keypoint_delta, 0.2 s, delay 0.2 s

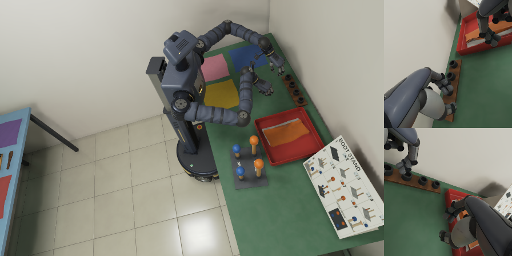R 189 1342 1018, 3 100 -2, 95 -3 -31, 24, tips 15 27 124, 23 67 125, 6 66 125, -10 40 66, -21 39 60. L 283 1341 1171, 4 100 -2, -71 4 70, 25, tips 15 -27 124, 24 -67 125, 6 -67 125, -10 -40 66, -22 -40 59. Base. Camera 1489, -18 84 51, 98 21 0

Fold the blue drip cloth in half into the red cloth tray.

R499500500497500502505499499t500499500i500500500m500500500r500500499l500500500 L500500500496500503503499497t500500500i500500500m500500500l500500500 B500500643
